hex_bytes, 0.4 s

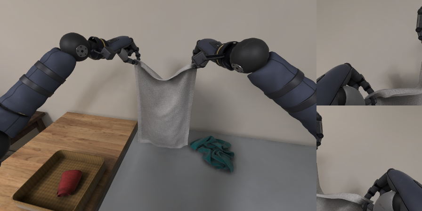R 133 154 528, -16 74 65, -18 -67 72, 0, tips 16 40 123, 16 57 125, 7 45 63, -10 43 56, -22 42 51. L -85 153 576, 41 74 53, -46 67 -58, 0, tips 15 -40 123, 16 -56 125, 7 -45 62, -10 -43 56, -22 -42 51. Base. Head 4 32. Camera 1475, 0 53 85, 100 0 0

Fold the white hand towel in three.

800800800800800800FFF800800800800800800800800800800800800800800800800800800800800800FFF800800800800800800800800800800800800800800800800800800800800
